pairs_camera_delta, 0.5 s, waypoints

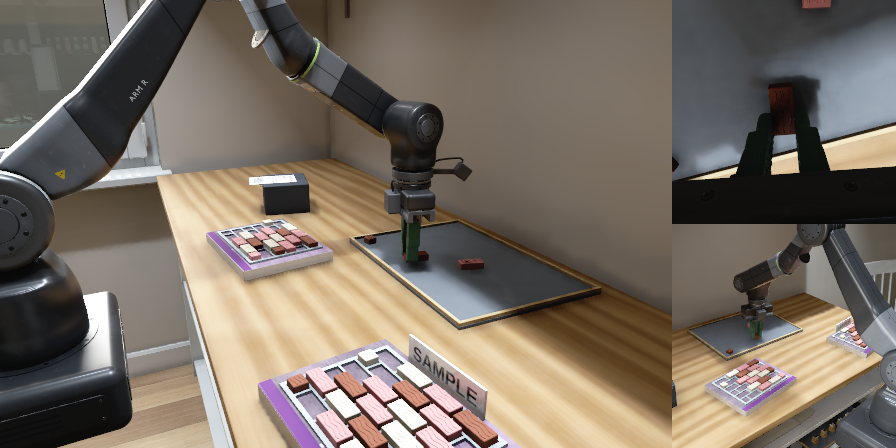R 132 49 886, 2 94 33, 16 32 -93, 17. Base. Camera 370, -2 -95 -32

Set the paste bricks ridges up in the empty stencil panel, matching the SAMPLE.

position x=-55 y=-44 z=+11 rotation rx=+0.2 ry=+12.2 rz=+4.2 grip=-17 | base forward=+0 left=+0 turn_left=+0.0
